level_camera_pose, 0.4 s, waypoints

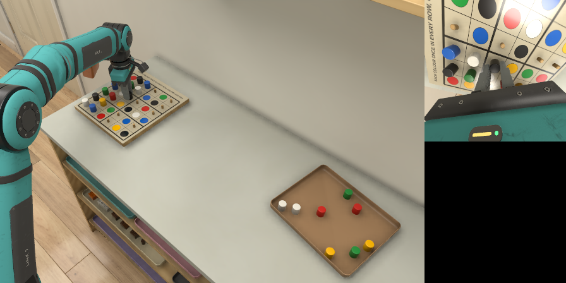R -299 843 1026, 0 100 0, -16 0 -99, 21. Camera 886, 0 73 69, 100 0 0
R425711507500600500484500401021

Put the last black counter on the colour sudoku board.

R425711506500600500484500401031
